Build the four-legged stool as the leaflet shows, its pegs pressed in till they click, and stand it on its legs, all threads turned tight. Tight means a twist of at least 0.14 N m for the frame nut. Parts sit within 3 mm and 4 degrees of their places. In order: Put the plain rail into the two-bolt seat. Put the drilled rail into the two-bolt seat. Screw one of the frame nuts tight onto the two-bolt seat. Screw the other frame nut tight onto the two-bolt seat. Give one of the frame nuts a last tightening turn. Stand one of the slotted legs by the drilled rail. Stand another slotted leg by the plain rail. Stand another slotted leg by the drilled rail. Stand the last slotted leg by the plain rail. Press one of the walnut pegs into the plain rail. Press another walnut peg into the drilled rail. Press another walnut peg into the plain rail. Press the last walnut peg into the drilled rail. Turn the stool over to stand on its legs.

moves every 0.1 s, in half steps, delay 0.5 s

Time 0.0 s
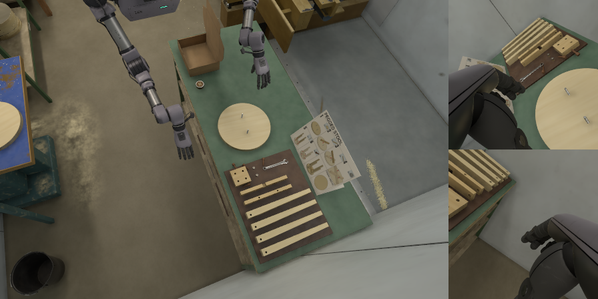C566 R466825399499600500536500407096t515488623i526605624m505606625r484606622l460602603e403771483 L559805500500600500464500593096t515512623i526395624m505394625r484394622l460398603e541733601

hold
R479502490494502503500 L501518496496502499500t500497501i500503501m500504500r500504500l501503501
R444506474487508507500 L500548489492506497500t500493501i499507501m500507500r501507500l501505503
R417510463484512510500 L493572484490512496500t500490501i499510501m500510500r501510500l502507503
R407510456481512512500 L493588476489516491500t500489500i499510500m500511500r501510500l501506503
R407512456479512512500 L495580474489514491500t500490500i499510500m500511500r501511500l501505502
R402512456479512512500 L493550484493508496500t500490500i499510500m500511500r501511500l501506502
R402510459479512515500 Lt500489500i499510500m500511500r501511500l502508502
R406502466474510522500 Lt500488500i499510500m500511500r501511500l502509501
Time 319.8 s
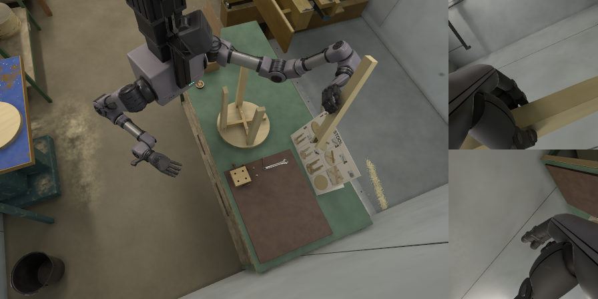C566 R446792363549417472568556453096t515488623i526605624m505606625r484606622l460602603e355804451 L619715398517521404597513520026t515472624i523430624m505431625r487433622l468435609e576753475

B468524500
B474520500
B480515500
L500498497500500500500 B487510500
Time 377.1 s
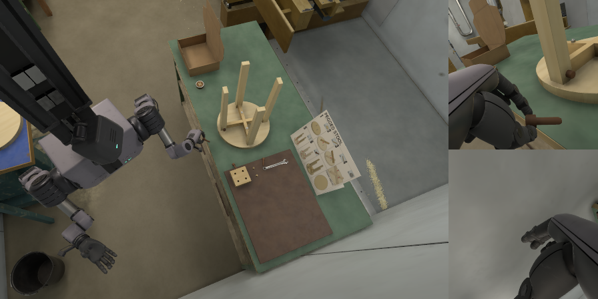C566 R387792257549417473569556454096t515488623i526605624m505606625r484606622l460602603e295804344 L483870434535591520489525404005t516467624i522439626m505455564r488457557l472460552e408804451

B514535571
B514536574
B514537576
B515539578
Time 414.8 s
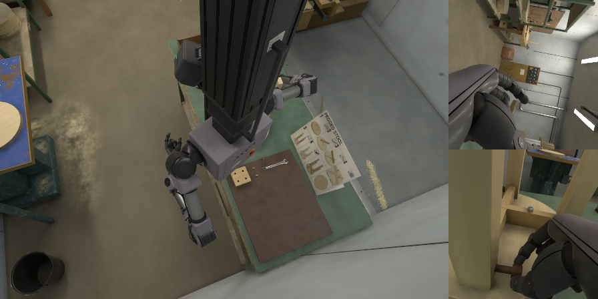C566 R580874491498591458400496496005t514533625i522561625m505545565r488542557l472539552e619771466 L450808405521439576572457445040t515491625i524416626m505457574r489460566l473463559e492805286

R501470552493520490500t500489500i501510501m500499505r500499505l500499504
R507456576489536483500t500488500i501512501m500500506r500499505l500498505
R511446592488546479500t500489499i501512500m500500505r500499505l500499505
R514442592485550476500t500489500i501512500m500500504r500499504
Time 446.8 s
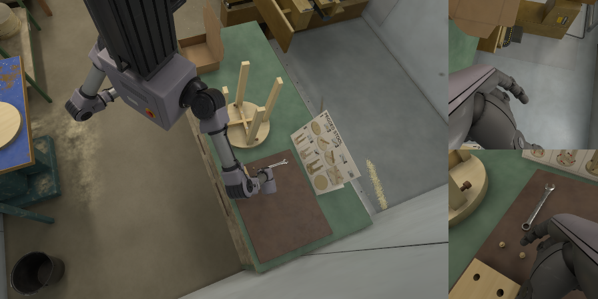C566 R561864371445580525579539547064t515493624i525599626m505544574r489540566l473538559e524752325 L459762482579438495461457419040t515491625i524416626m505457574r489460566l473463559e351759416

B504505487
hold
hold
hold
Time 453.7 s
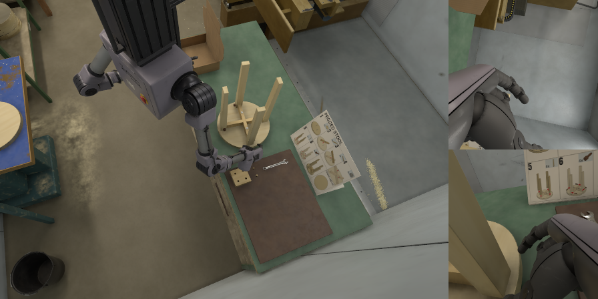C566 R562872423484571569598507516040t515509624i524584626m505543574r489540566l473537559e496779359 L470763490576439480446457427040t515491625i524416626m505457574r489460566l473463559e351759446

R554446475491526559500 L531506598518528538500
R550446477486528558500 L531502598516524548500
R546442478482530556500 L530500597516518551500
R544440482479530553500 L519500560509508533500
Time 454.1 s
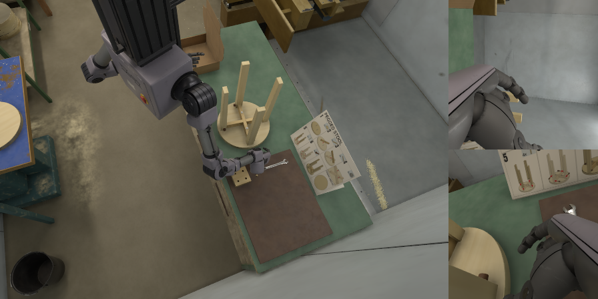C566 R571865415469562572593537509040t515509624i524583626m505543574r489540566l473537559e503776354 L477767503576451458436456436040t515491625i524416626m505457574r489460566l473463559e352764469

R540444481479530551500 L507500521
R523464486487518532500 L500502500500500503500
hold
hold
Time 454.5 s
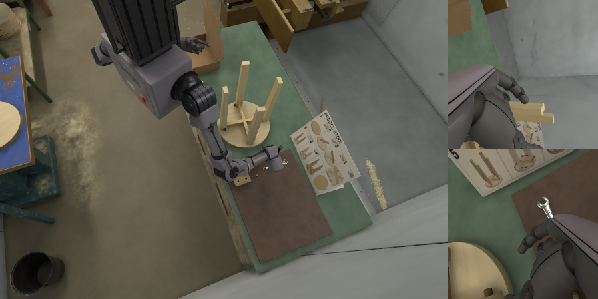C566 R582853410459551575567573487040t515509624i524583626m505543574r489540566l473537559e515770350 L484770523576482437440444443040t515491625i524416626m505457574r489460566l473463559e359765496

hold
R501500501500500500500 B501500499
B506499492
B515498479
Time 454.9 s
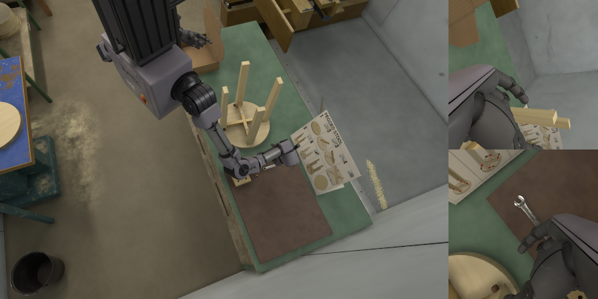C566 R588843406457548577540586468040t515509624i524583626m505543574r489540566l473537559e525766351 L486770529575492435444440443040t515491625i524416626m505457574r489460566l473463559e364765503

R503498500 B525496464
B535495452
B542494442
B547493435
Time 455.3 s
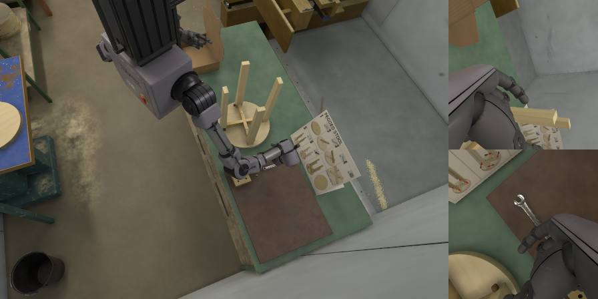C566 R588843407457548576540586468040t515509624i524583626m505543574r489540566l473537559e526766351 L486770528575492435444440443040t515491625i524416626m505457574r489460566l473463559e364765503

B551491430
B552491427
B550491430
B544492438
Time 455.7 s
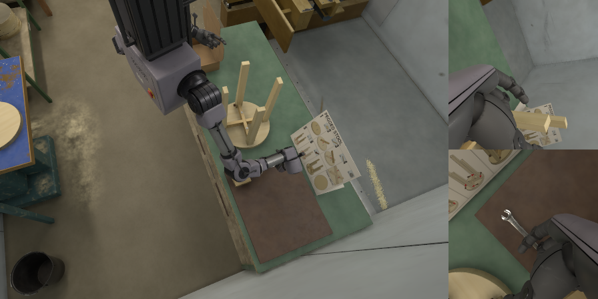C566 R596843395467548581536586463040t515509624i524583626m505543574r489540566l473537559e527766349 L509770529567492426437440450040t515491625i524416626m505457574r489460566l473463559e381765516

B539494445
B530496458
B522497470
B511498485
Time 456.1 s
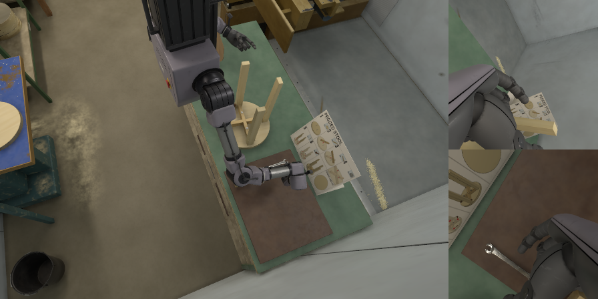C566 R606843375485548586527586457040t515509624i524583626m505543574r489540566l473537559e528766344 L550770524549492413428440465040t515491625i524416626m505457574r489460566l473463559e421765538

hold
hold
hold
hold
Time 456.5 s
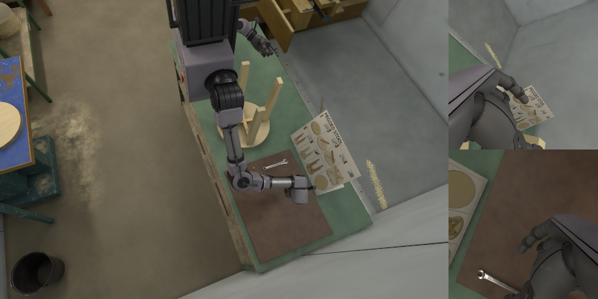C566 R610843359499548588520586453040t515509624i524583626m505543574r489540566l473537559e528766340 L577770514535492407424440476040t515491625i524416626m505457574r489460566l473463559e455765549

hold
hold
Lt500502500i500497501m500500506r500500501
Lt500509500i501489501m500495524r500501516l500502507
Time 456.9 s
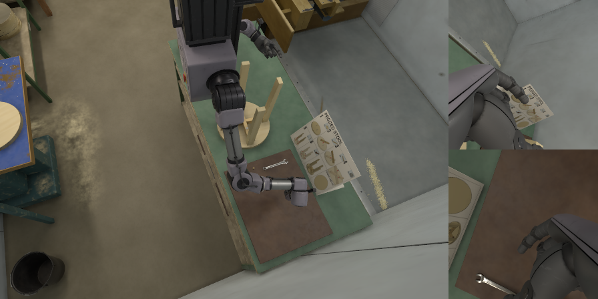C566 R610843357500548588520586453040t515509624i524583626m505543574r489540566l473537559e528766339 L579770513534492406423440477040t515491625i524416626m505457574r489460566l473463559e461765550

Lt500516499i502484499m500472544r500486542l500497529
Lt500518498i501486498m500449543r497456553l495471547
Li501489498m500443525r495441538l488440537
Lm500468507r496448514l488439513
Lm500483500
Lr499488498l498489495
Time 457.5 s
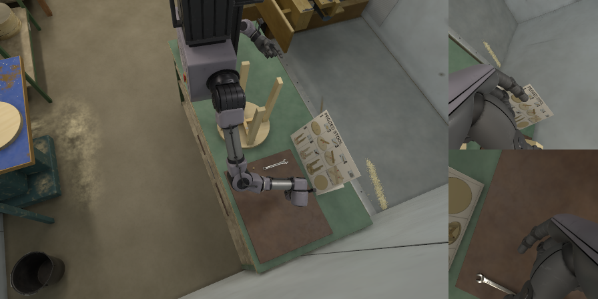C566 R610843357500548588520586453040t515509624i524583626m505543574r489540566l473537559e528766339 L580770513534492406423440477049t515496625i525408627m505455590r489462576l473464564e461765550

Ll499496498
Ri500501500m500500501 Ll500499500
Rt500496500i500505500m500501508r500499503l500500501 Ll500498499
Rt500489501i501513501m500510531r501499519l501498511
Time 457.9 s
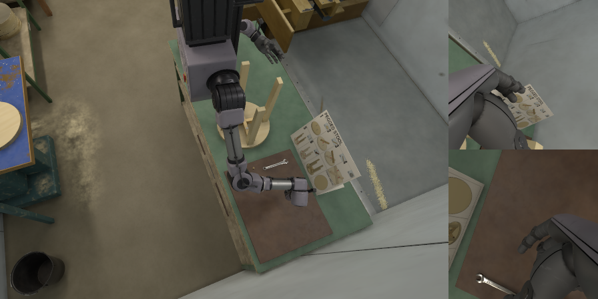C566 R610843357500548588520586453040t515509624i524583626m505543574r489540566l473537559e528766339 L580770513534492406423440477096t514512623i526395624m505399626r485401623l462405607e461765550

Rt500483500i501515500m500538547r499521547l499506534
Rt500483498i501513499m500559540r496555552l493535547
Ri501509498m500552520r495560535l488561533
Ri501506498m500524502r496546509
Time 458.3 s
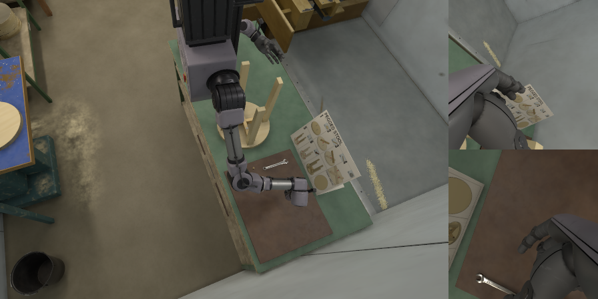C566 R610843357500548588520586453040t515509624i524584626m505543574r489540566l473537559e528766339 L580770513534492406423440477096t514512623i526395624m505394626r484394622l460398603e461765550

Rm500510499r498520498l494529496
Rr499509498l497512495
hold
Rl499504498
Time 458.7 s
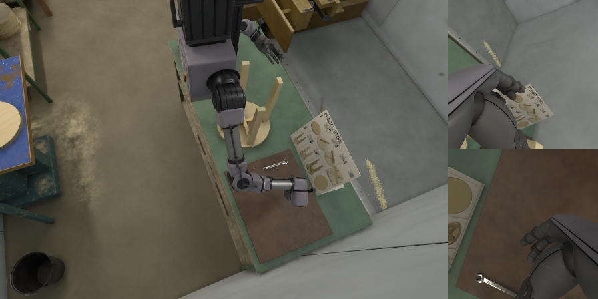C566 R610843357500548588520586453089t515491624i525601626m505588625r487573621l470555604e528766339 L580770513534492406423440477096t514512623i526395624m505394625r484394622l460398603e461765550

hold
hold
R471506536510512524500t500508502i500499500m500497500r500497500l500499501 L482540507493496527500t500493501i499505501m500503500r500503500l500502501
R440514573518526547500t500510502i500496500m500494500r501494500l501496502 L464580515485490554500t500490501i499509501m500506500r501506500l501505503
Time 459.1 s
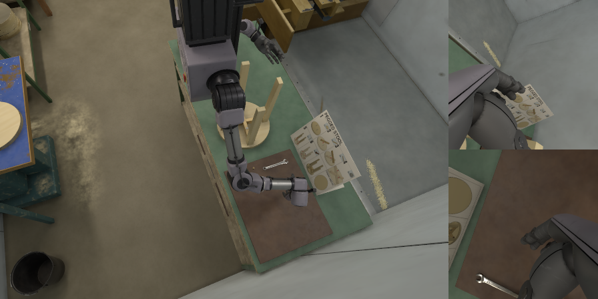C566 R610843357500548588520586453096t515488623i526602625m505606625r484605622l461600605e528766339 L580770513534492406423440477096t514512623i526395624m505394625r484394622l460398603e461765550

R427518588519530554500t500509501i499493500m500490500r501491500l501494503 L454590519485488562500t500492501i499511501m500509500r501509500l502507504
R428514587520528555500t500505500i500494499m500489500r501490500l502493503 L454588516485488562500t500494500i500505500m500510500r501510500l502507504
R427512588520530558500t500504500m500495500r500495500l501496502 L454590516485486562500t500495500i500504500m500505500r500505500l501507503
R425514587518530558500t500504500i500501499m500495500r500495500l501497501 L453586518486484561500i500503500m500505500r500505500l501503501
R425512589518528558500i500499499 L452586516486484563500t500496500i500502500m500501500l501502501
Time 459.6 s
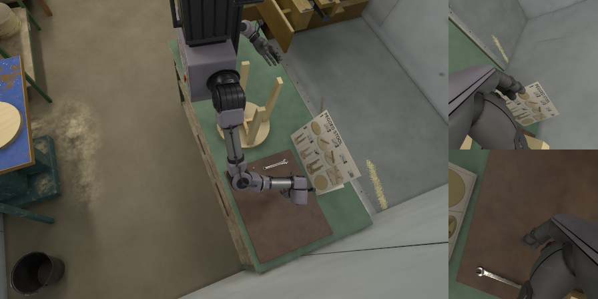C566 R606844362500544590505590456096t515491624i525599626m505605625r484604622l460601604e528766340 L577776514537493407433429478096t515508624i526398625m505395625r484396622l460399603e459765550

R428512589519528557500t500506500i500498500 L452582516488484562500t501490501i500505501m500504500
R427510588516528557500t500501500i500501500 L453580512486484561500t501500500i500501500m500502500
R425510589516526557500i500501500 L452580511486482561500t500502500
R429508588518526558500i500500499 L450578506488482559500
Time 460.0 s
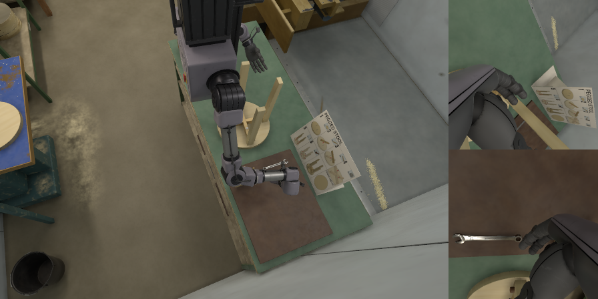C566 R590846382506532595458587474079t515500624i525592626m505594625r485594622l463591608e522772346 L567797518548502412476404484078t515499624i525407626m505405625r485405622l462407608e455764549

R432508588515528558500i500499500 L452576502488482559500
R436512590515526555500 L455576494486480561500
R446518588513524551500 L456576489485478562500t500501500
R469534566509516533500 L462574481485476559500
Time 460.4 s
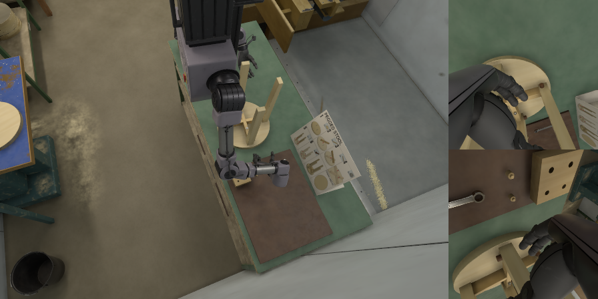C566 R574849402515524596422562497073t515504625i525592626m505592625r485592622l463591608e515777354 L557816522555518418524403496070t516494625i524410626m505408625r485408622l463408608e455767545

R491546542504506513500 L468574475485474556500
R501530518500500503500 L474572467485474554500
R501510507 L479570464485476551500
R499502499 L489568463483480534500
